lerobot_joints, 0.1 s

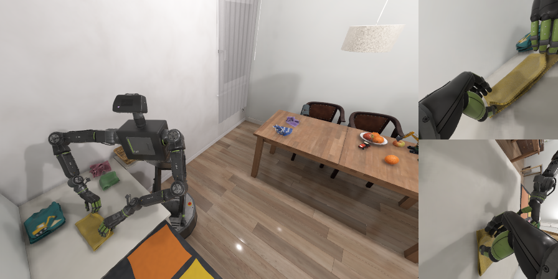R joints -61 104 11 115 -63 11 69, 348 -344 795, 51 -14 -85, -13 96 -23, 34, tips 15 22 124, 21 71 125, 4 71 125, -13 68 121, -28 71 110. L joints 48 14 -94 85 -30 -30 89, 468 -154 797, 39 -42 -82, -56 60 -57, 33, tips 15 -23 125, 21 -71 125, 4 -70 125, -12 -68 122, -28 -69 109. Torso joints 436. Base. Camera 860 539 1774, -81 -10 -58, -10 99 -4
{"right_j1.pos": -60.6, "right_j2.pos": 104.3, "right_j3.pos": 10.8, "right_j4.pos": 114.5, "right_j5.pos": -63.0, "right_j6.pos": 10.5, "right_j7.pos": 68.8, "right_grip.pos": 35, "right_thumb_x.pos": 15.1, "right_thumb_y.pos": 21.8, "right_thumb_z.pos": 124.3, "right_index_x.pos": 20.8, "right_index_y.pos": 71.0, "right_index_z.pos": 125.0, "right_middle_x.pos": 4.1, "right_middle_y.pos": 70.6, "right_middle_z.pos": 124.9, "right_ring_x.pos": -12.6, "right_ring_y.pos": 68.0, "right_ring_z.pos": 121.2, "right_little_x.pos": -27.7, "right_little_y.pos": 70.8, "right_little_z.pos": 109.5, "left_j1.pos": 48.5, "left_j2.pos": 13.6, "left_j3.pos": -93.7, "left_j4.pos": 85.3, "left_j5.pos": -30.1, "left_j6.pos": -30.2, "left_j7.pos": 89.1, "left_grip.pos": 34, "left_thumb_x.pos": 15.1, "left_thumb_y.pos": -22.8, "left_thumb_z.pos": 124.7, "left_index_x.pos": 20.8, "left_index_y.pos": -71.0, "left_index_z.pos": 125.4, "left_middle_x.pos": 3.7, "left_middle_y.pos": -70.1, "left_middle_z.pos": 125.5, "left_ring_x.pos": -12.2, "left_ring_y.pos": -68.0, "left_ring_z.pos": 121.7, "left_little_x.pos": -27.9, "left_little_y.pos": -69.4, "left_little_z.pos": 109.5, "t1.pos": 435.6, "forward.pos": 0.0, "left.pos": 0.0, "turn_left.pos": 0.0}

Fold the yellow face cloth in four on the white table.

{"right_j1.pos": -60.6, "right_j2.pos": 104.4, "right_j3.pos": 10.8, "right_j4.pos": 114.5, "right_j5.pos": -62.9, "right_j6.pos": 10.5, "right_j7.pos": 68.9, "right_grip.pos": 32, "right_thumb_x.pos": 15.2, "right_thumb_y.pos": 23.9, "right_thumb_z.pos": 124.3, "right_index_x.pos": 20.7, "right_index_y.pos": 70.1, "right_index_z.pos": 125.0, "right_middle_x.pos": 4.0, "right_middle_y.pos": 69.8, "right_middle_z.pos": 125.2, "right_ring_x.pos": -12.6, "right_ring_y.pos": 70.4, "right_ring_z.pos": 121.4, "right_little_x.pos": -27.7, "right_little_y.pos": 72.1, "right_little_z.pos": 109.6, "left_j1.pos": 48.4, "left_j2.pos": 13.6, "left_j3.pos": -93.7, "left_j4.pos": 85.3, "left_j5.pos": -30.1, "left_j6.pos": -30.2, "left_j7.pos": 89.1, "left_grip.pos": 33, "left_thumb_x.pos": 15.1, "left_thumb_y.pos": -23.2, "left_thumb_z.pos": 124.6, "left_index_x.pos": 21.1, "left_index_y.pos": -70.5, "left_index_z.pos": 125.4, "left_middle_x.pos": 3.7, "left_middle_y.pos": -70.6, "left_middle_z.pos": 125.6, "left_ring_x.pos": -12.6, "left_ring_y.pos": -70.5, "left_ring_z.pos": 121.7, "left_little_x.pos": -28.0, "left_little_y.pos": -71.9, "left_little_z.pos": 109.5, "t1.pos": 435.6, "forward.pos": 0.0, "left.pos": 0.0, "turn_left.pos": 0.0}
